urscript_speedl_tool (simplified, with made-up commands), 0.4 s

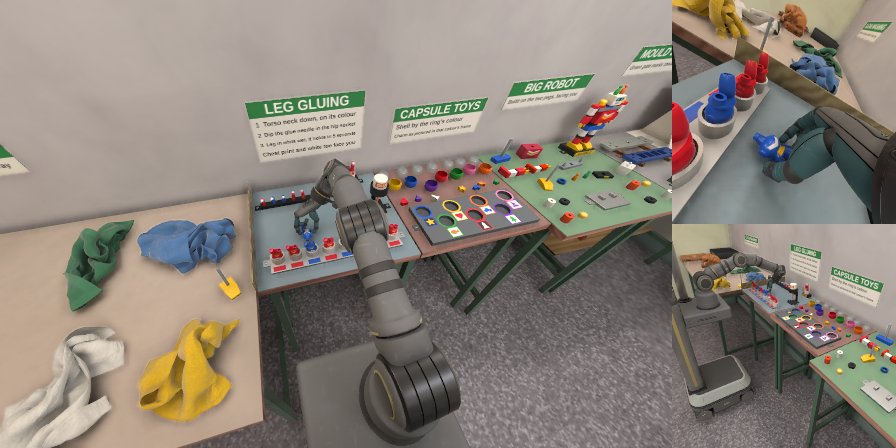R -94 625 529, 4 96 -28, -99 0 -13, 21, tips 13 17 104, 12 63 106, 6 37 62. Base. Head -15 48. Camera 1442, 0 74 67, 100 0 0

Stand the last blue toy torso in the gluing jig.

speedl(in_tool([0.000, 0.000, 0.000, 0.00, 0.00, 0.00]), a=5)
rq_move(207)
set_thumb([-0.003, 0.010, 0.002])
set_index([0.000, -0.015, 0.000])
set_middle([0.000, 0.000, 0.000])
set_base([0.000, 0.000, 0.000])
set_head([0.00, 0.00])
